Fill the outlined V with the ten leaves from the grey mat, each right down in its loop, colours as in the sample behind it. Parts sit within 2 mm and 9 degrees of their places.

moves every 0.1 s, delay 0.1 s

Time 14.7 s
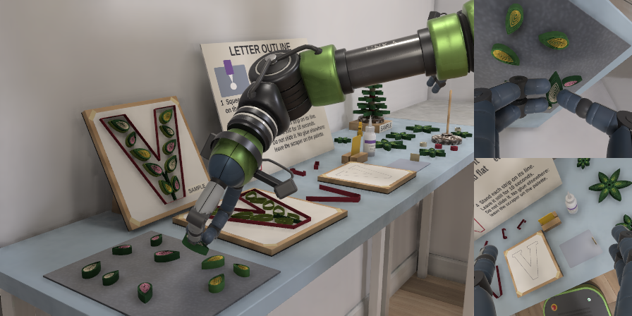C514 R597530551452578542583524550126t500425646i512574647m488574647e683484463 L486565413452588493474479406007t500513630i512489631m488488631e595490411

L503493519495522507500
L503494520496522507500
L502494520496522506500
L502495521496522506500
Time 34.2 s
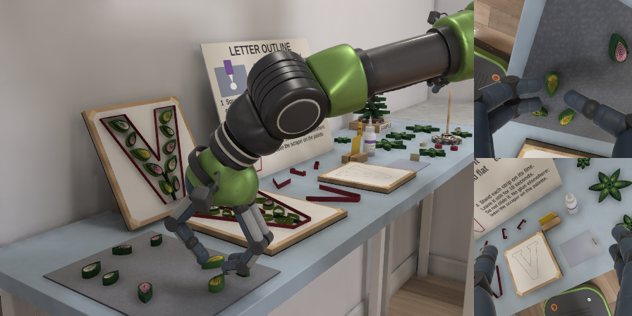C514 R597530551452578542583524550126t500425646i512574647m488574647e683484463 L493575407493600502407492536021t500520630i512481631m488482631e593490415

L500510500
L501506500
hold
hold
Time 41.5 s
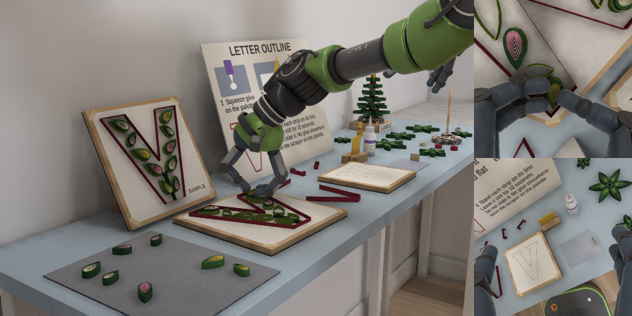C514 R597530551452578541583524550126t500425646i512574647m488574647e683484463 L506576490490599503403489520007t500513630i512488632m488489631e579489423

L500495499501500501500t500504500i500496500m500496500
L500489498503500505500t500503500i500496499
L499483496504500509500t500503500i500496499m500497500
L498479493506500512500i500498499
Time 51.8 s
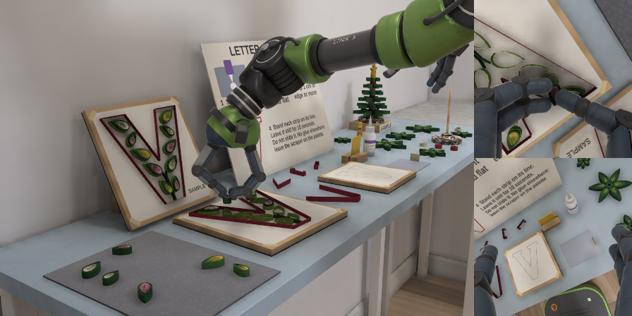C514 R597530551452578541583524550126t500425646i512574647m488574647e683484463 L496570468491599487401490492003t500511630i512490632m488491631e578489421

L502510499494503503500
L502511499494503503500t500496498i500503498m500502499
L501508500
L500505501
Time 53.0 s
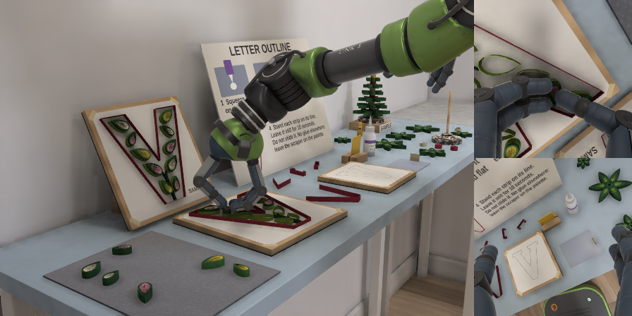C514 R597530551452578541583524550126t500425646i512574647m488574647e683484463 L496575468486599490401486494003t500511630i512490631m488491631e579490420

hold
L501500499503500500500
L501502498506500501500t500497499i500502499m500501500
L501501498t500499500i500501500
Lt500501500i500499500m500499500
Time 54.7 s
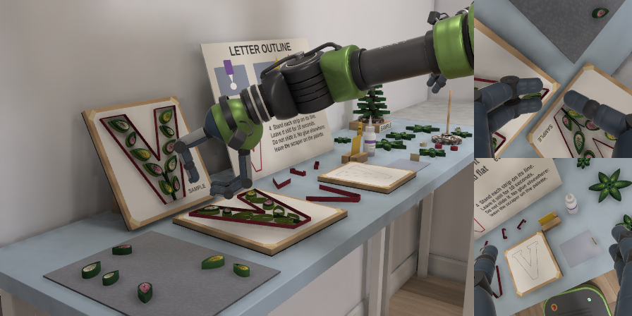C514 R597530551452578541583524550126t500425646i512574647m488574647e683484463 L483562454451587507413451501021t500520629i512481631m488482631e595490409

L474494468500511507500
L478497472499510504500
L479496476499510503500
L479496478498509502500
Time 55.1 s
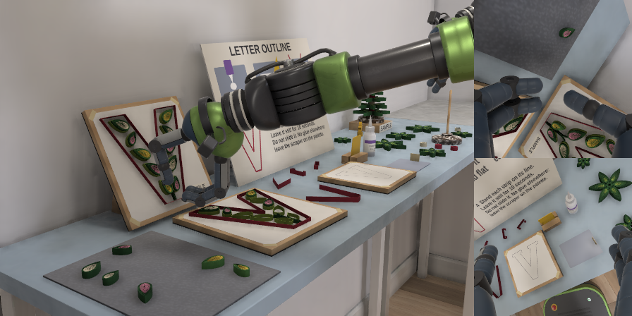C514 R597530551452578542583524550126t500425646i512574647m488574647e683484463 L475560444447584513417445512021t500520629i512481631m488482631e595490411

L478498476498509499500
L478500475497508496500
L477502472496508493500
L473504469495507491500
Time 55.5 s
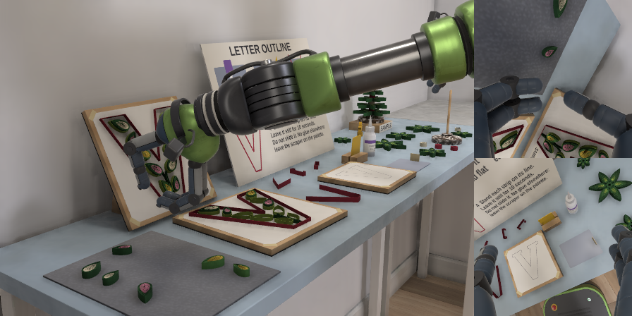C514 R597530551452578542583524550126t500425646i512574647m488574647e683484463 L467560436451585517418448523021t500520629i512481631m488482631e589490413

L470507466494507489500
L469508466493506487500
L472511469493505485500
L476512474493503484500
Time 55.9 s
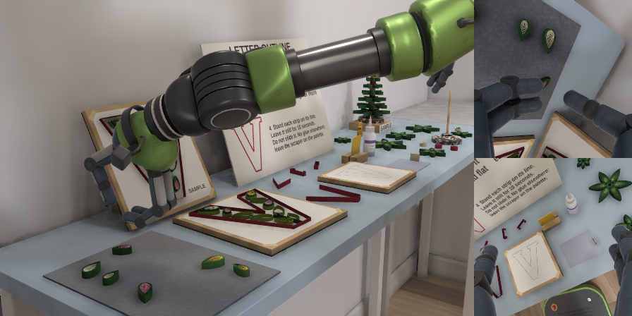C514 R596530551452578541583524550126t500425646i512574647m488574647e683484463 L457563425465593513413462533021t500520629i512481631m488482631e573489413

L481513479493502484500
L486514484493502484500
L490514489494501485500
L493513494495501486500
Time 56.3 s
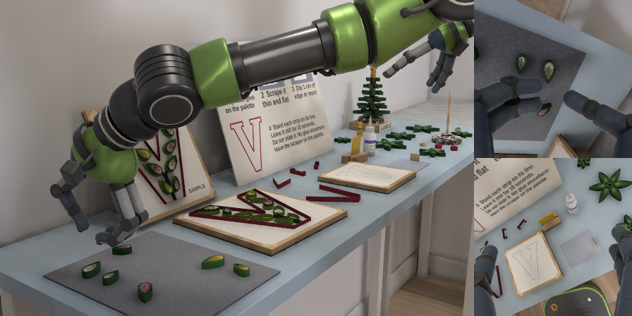C514 R596530551452578542583524550126t500425646i512574647m488574647e683484463 L451569419483598507409482537021t500520629i512481631m488482631e557485412

L497510497496500489500
L499505499
hold
hold
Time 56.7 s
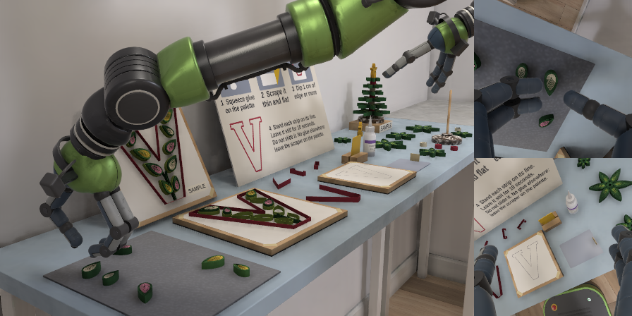C514 R596530550453578542583524550126t500425646i512574647m488574647e683484463 L450572418493600503408492537021t500520629i512481631m488482631e550483412

hold
hold
L501507500
L502515500
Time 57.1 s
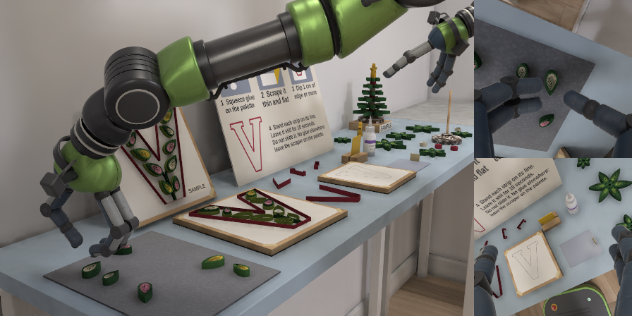C514 R597530550452578542583524550126t500425646i512574647m488574647e683484463 L450572418493600503408492537021t500520629i512481631m488482631e550483412

L502518500
L502514500
L502509500
L501505500
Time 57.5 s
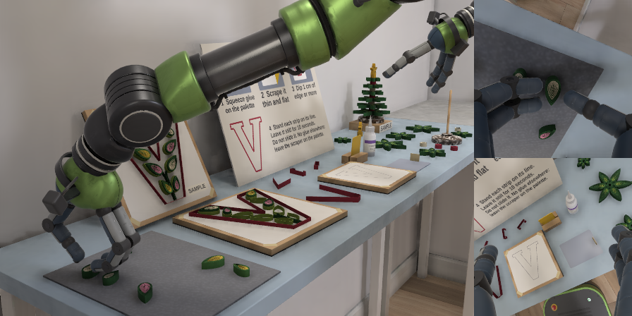C514 R596530550453578542583524550126t500425646i512574647m488574647e683484463 L451578418493600503408492537021t500520629i512481631m488482631e547481412

hold
hold
hold
Lt500496500i500504500m500504500
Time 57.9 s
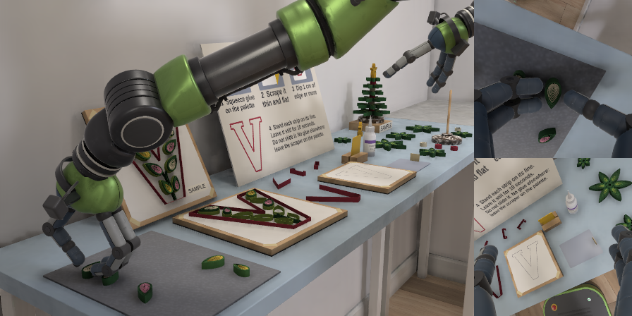C514 R596530550453578542583524550126t500425646i512574647m488574647e683484463 L451578418493600503408492537021t500520629i512481630m488482631e546481412

Lt500495500i500505500m500505500
L502500500t500495500m500505500
Lt500495500i500505500m500505500
Lt500495500i500505500m500505500
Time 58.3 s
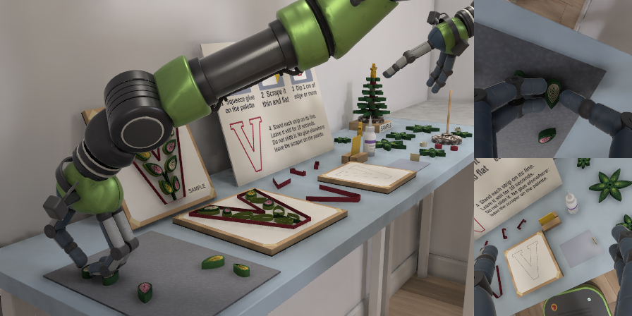C514 R596530550453578542583524550126t500425646i512574647m488574647e683484463 L451579418493600503408492537010t500514629i512486630m488487631e546481412

Lt500495500i500505500m500505500
Lt500495500i500499500m500501500
Lt500499499i500501499m500502499
Lt500498498i500503498m500503498
hold
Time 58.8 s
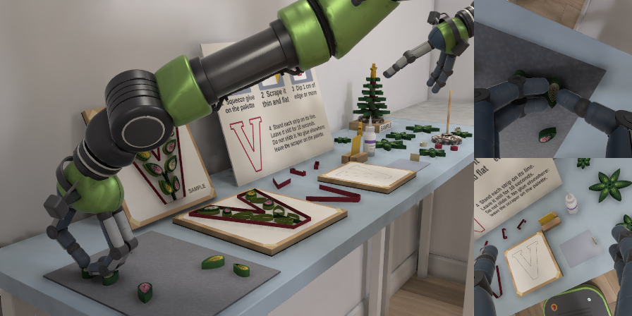C514 R596530551453578542583524550126t500425646i512574647m488574647e683484463 L451578418493600503408492537007t500512630i512488631m488488631e546481412

Li500503499
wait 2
L501497500
L501494500500500501500
L502487501501500505500
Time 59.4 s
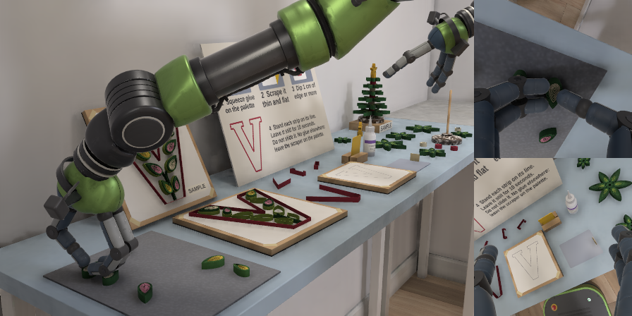C514 R596530551453578542583524550126t500425646i512574647m488574647e683484463 L451578418493600503408492537007t500512630i512488631m488489631e547481412

L505480503503500510500
L510477508504500514500
L514477513505500516500
L518479518505500516500
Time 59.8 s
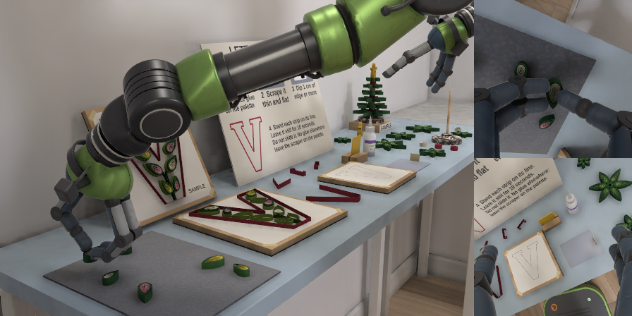C514 R596530550453578542583524550126t500425646i512574647m488574647e683484463 L453571420479598507410478537007t500512630i512488631m488489631e559486413

L521480521505499516500
L525483525505498515500
L528485529505496515500
L532487532505495514500
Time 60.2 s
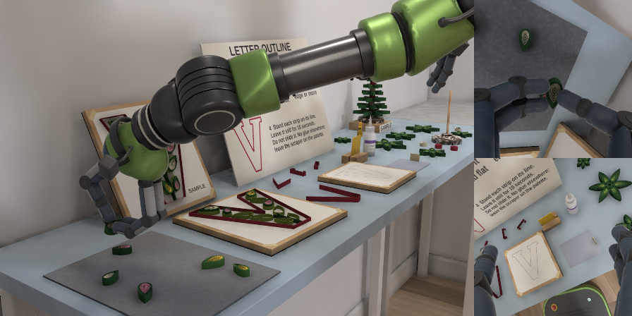C514 R596530551453578542583524550126t500425646i512574647m488574647e683484463 L460565429462592512414460533007t500512630i512488631m488489631e577490414

L534488533504494513500
L530491527503495509500
L522494518502496506500
L515497512502497503500
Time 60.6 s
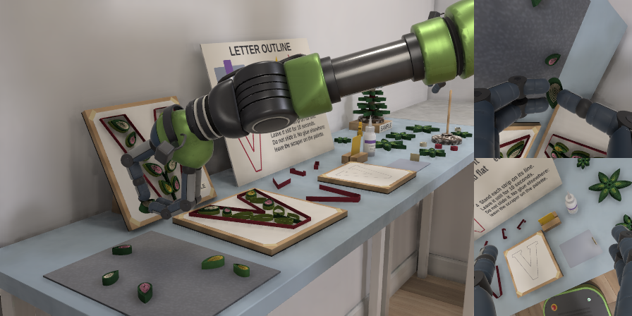C514 R597530551452578542583524550126t500425646i512574647m488574647e683484463 L470562438451586512418449526007t500512630i512488631m488489631e590490413

L512497511502497503500
L512498511502498503500
L512498510502498503500
L512497509501497502500
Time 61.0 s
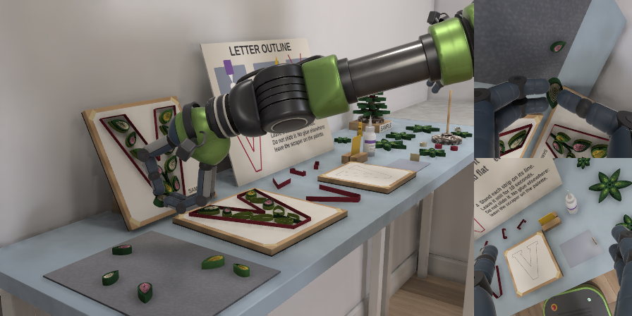C514 R596530551453578542583524550126t500425646i512574647m488574647e683484463 L473561442448584512419446523007t500512630i512488631m488489631e594490412

L517497513501496501500
L528497522502492500500
L540497531502488498500
L550499535501487494500
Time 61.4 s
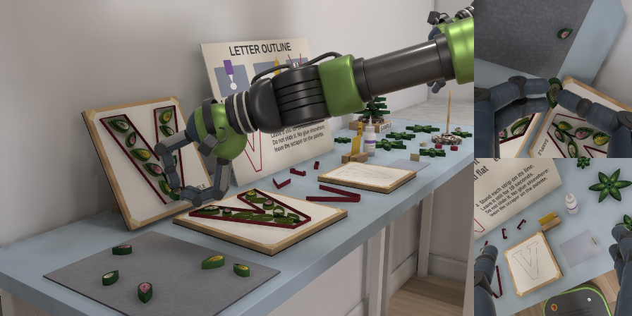C514 R597530551453578542583524550126t500425646i512574647m488574647e683484463 L481560448446583510418445515007t500512630i512488631m488489631e598489408

L554501535499489491500
L554504533498493489500
L552506532497495487500
L548508528497497486500
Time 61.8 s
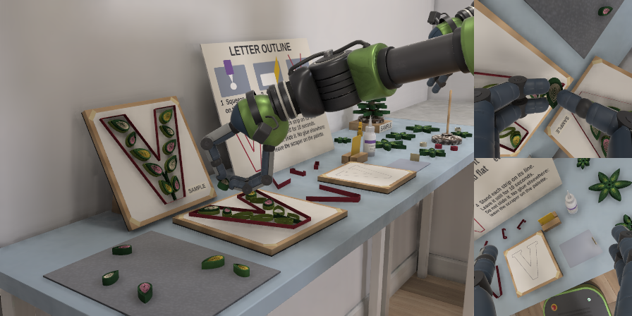C514 R597530551452578542583524550126t500425646i512574647m488574647e683484463 L500561460454589503411454506007t500512630i512488631m488489631e599488402

L542510525496497485500
L535511521496498484500
L529511518496498484500
L521512514496499484500
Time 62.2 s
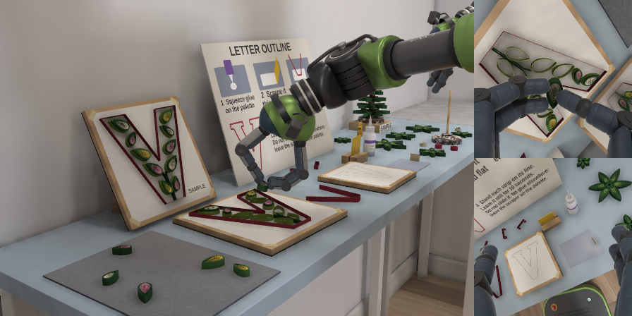C514 R597530551452578542583524550126t500425646i512574647m488574647e683484463 L513565468471596497404471506007t500513630i512488631m488489631e594489402

L515512510495499485500
L509512506496499487500
L505509503497499490500
L502506500498499494500
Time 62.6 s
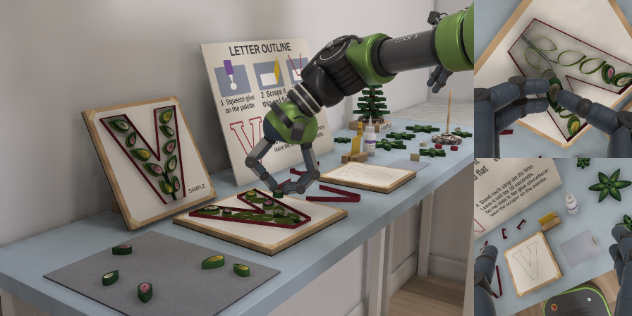C514 R597530551452578541583524550126t500425646i512574647m488574647e683484463 L518570470486599492401487505007t500513630i512488631m488489631e591490408

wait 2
L500499500
hold
L500501500
L500506498499501499500
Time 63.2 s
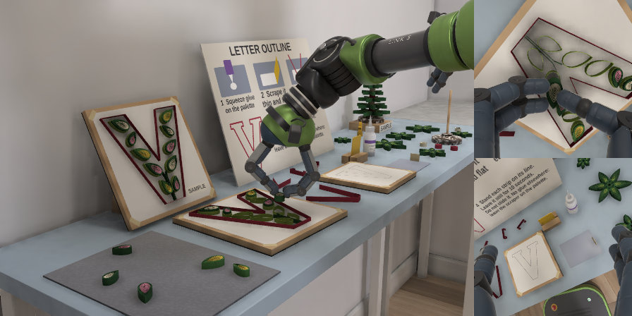C514 R597530551452578542583524550126t500425646i512574647m488574647e683484463 L518570470489599491401489505007t500513630i512488631m488489631e590490409

L500510497
L500510498
L500508500
L500505501
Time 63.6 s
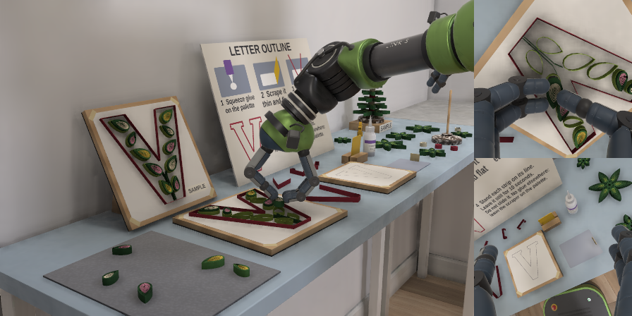C514 R597530551452578541583524550126t500425646i512574647m488574647e683484463 L518573470490599490401490506007t500513630i512488631m488489631e589490410

L500504502501500500500
L501503500505500500500
L501503499507500500500
L501501498507500500500
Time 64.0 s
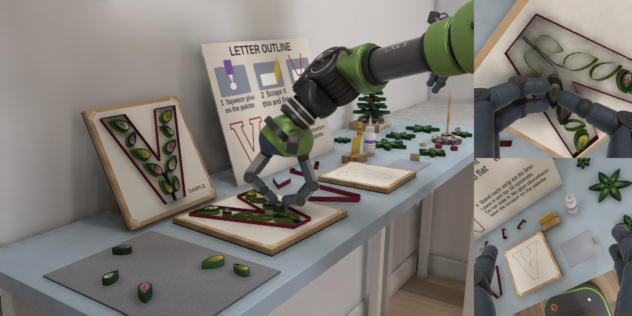C514 R597530551452578541583524550126t500425646i512574647m488574647e683484463 L518575470490599492401490506007t500513630i512488631m488489631e590490409

hold
hold
hold
L500501499502500500500
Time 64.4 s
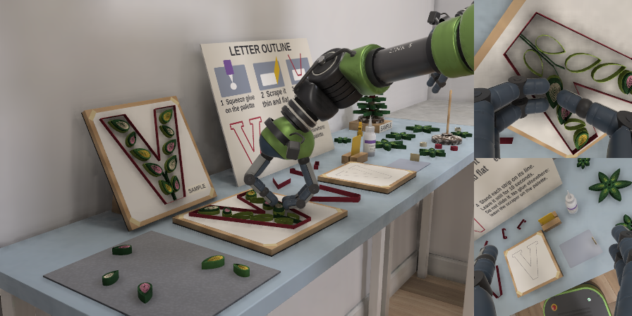C514 R597530551452578542583524550126t500425646i512574647m488574647e683484463 L518575470490599497401490505007t500513630i512488631m488489631e591490408

L500502499505500500500i500501499m500501499
Lt500499500i500501500m500501500
L501500499t500501500i500499500m500499500
L501497499t500503500i500498500m500498500
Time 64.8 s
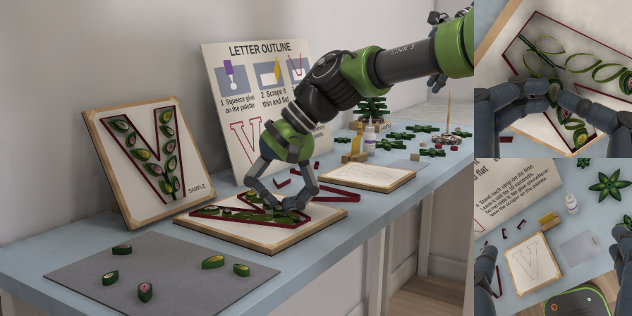C514 R597530551452578542583524550126t500425646i512574647m488574647e683484463 L518576470490599501401490505007t500513630i512488631m488489631e592490407

L500495499501500501500t500504500i500496500m500496500
L499488497502500505500t500503500i500497500
L496482495504500509500t500503500i500497500m500496500
L492478490505501513500t500504500i500496500m500495500
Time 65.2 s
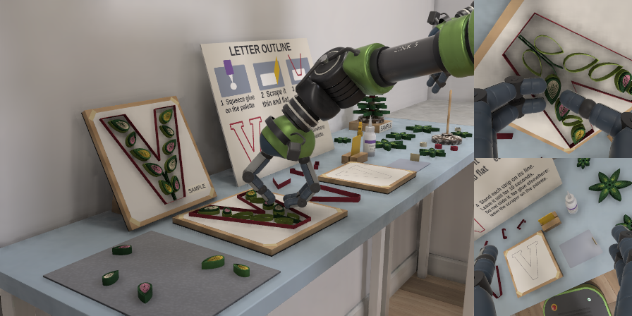C514 R597530551452578541583524550126t500425646i512574647m488574647e683484463 L517573470485599503401485505014t500516630i512484631m488485631e594489405

L488479485505501514500
L483481480505501515500i500498500
L477483476505501515500
L473484472505502515500
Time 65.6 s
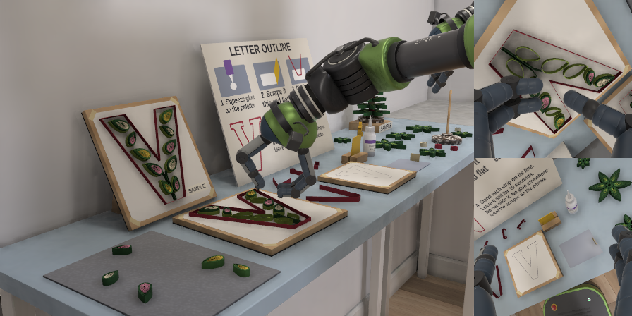C514 R597530551452578542583524550126t500425646i512574647m488574647e683484463 L511566464469595510405469504021t500520630i512481631m488481631e600488399

L470486468504502514500
L467488465503503513500
L466490461502504512500
L465493458500507511500
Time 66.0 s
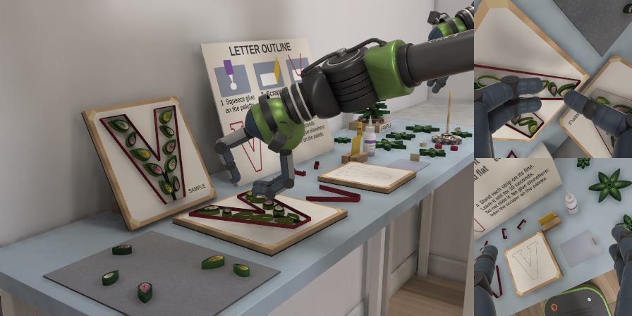C514 R597530551452578542583524550126t500425646i512574647m488574647e683484463 L499561452455588515411454506021t500520630i512481631m488481631e607487401

L466494457499509510500
L473495466498508507500
L483497477498506503500
L490498486498503500500
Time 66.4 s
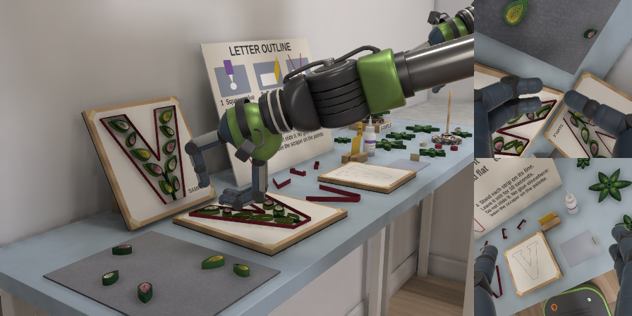C514 R597530551452578542583524550126t500425646i512574647m488574647e683484463 L489560440450584518417447515021t500520630i512481631m488481631e609487408

Re500500500 L493499488498502499500e496501507
L493498489498502499500
L493500488498503499500
L493498488498503500500
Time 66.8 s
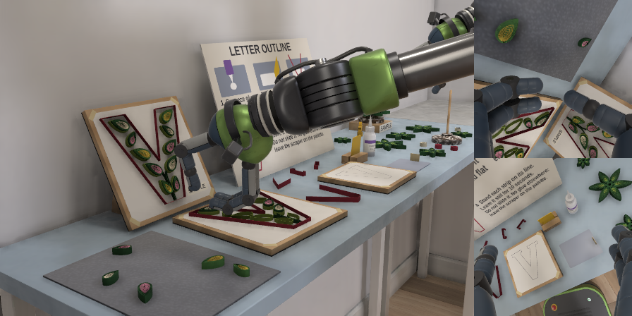C514 R597530551452578542583524550126t500425646i512574647m488574647e683484463 L487560437451585518416448518021t500520630i512481631m488481631e607488410

L493498489498503500500
L493499488498503500500
L487500479497504497500
L481502467496504494500
